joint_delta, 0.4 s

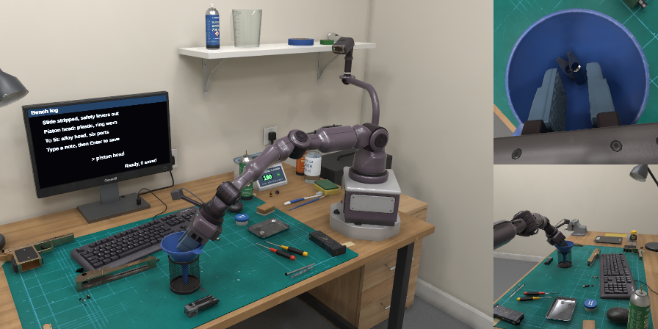R joints -35 83 54 36 -93 57 -110, 491 465 127, 60 11 -79, 18 -98 0, 23. Camera 164 1433 700, 16 -93 -33, -98 -17 0

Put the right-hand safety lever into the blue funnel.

R571391521676498542564525
